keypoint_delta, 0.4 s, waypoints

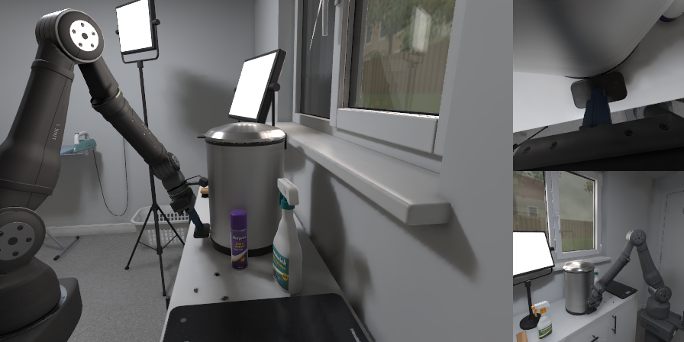R -193 409 879, 41 91 4, 11 0 -99, 0. Camera 1268, 0 25 97, 100 1 0

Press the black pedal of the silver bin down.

R500517500
